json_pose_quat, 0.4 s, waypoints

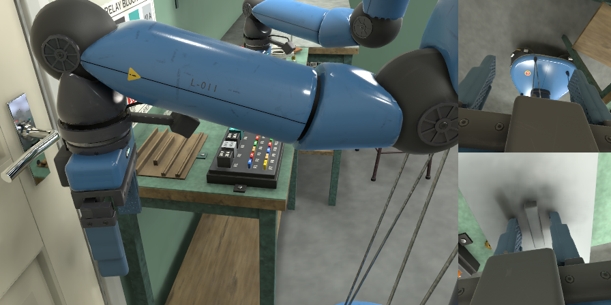R 319 -503 879, 0 0 -100, -38 -93 0, 38. L 558 172 988, 0 0 -100, 0 -100 0, 94. Base. Camera 438 538 1303, -2 -86 -51, -100 5 -4
{"right": {"position": [0.319, -0.503, 0.879], "rotation": [0.000, -0.981, 0.194, 0.002], "gripper": 0.038}, "left": {"position": [0.558, 0.172, 0.988], "rotation": [0.000, 1.000, 0.000, 0.000], "gripper": 0.094}, "base": [0.000, 0.000, 0.000]}

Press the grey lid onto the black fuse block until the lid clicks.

{"right": {"position": [0.318, -0.503, 0.879], "rotation": [0.001, -0.980, 0.200, 0.002], "gripper": 0.000}}
